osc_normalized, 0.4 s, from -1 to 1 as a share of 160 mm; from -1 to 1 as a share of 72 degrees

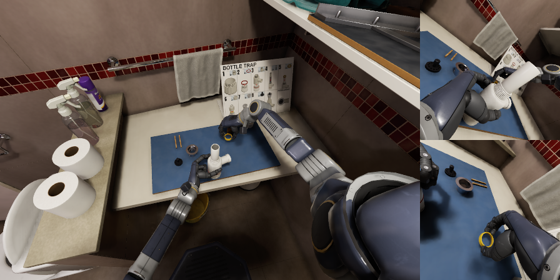R 608 -237 861, 0 0 -100, 64 76 0, 32, tips 14 18 125, 25 65 126, 6 66 125, -10 41 57, -21 40 52. L 452 -125 896, 25 -96 -14, -97 -25 0, 51, tips 15 -10 124, 24 -76 126, 5 -77 125, -10 -43 56, -22 -42 51. Base. Head -14 52. Camera 106 -20 1519, 59 -15 -79, -24 -97 0

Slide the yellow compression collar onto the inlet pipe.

[0.000, 0.002, 0.442, 0.024, -0.012, -0.001, 0.64, 0.000, 0.000, 0.000, 0.000, 0.000, 0.000, 0.000, 0.000, 0.000, -0.006, 0.005, -0.002, -0.004, 0.011, -0.010, 0.000, 0.000, 0.000, 0.000, 0.000, 0.000, 0.24, 0.000, 0.000, 0.000, 0.000, 0.000, 0.000, 0.000, 0.000, 0.000, 0.000, 0.000, 0.000, 0.000, 0.000, 0.000, 0.000, 0.000, 0.000, 0.000, 0.000]
